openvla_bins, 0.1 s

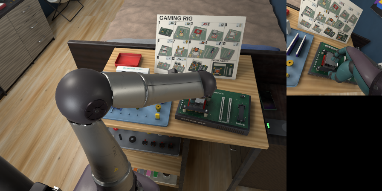R 203 10 827, -5 60 80, 52 -67 54, 35, tips 15 22 124, 24 73 125, 6 72 125, -10 41 65, -22 39 59. Base. Camera 774, -8 -68 -73

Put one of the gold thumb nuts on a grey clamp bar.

120 127 131 126 135 134 93 128 128 128 128 128 128 128 128 128 128 128 128 128 128 128 128 128 128
